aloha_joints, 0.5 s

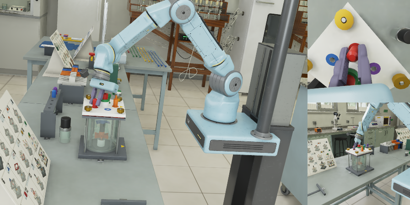R joints -23 40 -24 100 46 48 72, 626 129 987, 23 36 -91, 84 -55 0, 16. Torso joints 566. Base. Camera 664 1474 1421, -19 -94 -29, -98 16 12
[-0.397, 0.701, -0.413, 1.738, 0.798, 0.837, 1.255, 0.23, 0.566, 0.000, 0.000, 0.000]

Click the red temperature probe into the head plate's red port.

[-0.403, 0.690, -0.419, 1.741, 0.784, 0.843, 1.265, 0.37, 0.566, 0.000, 0.000, 0.000]
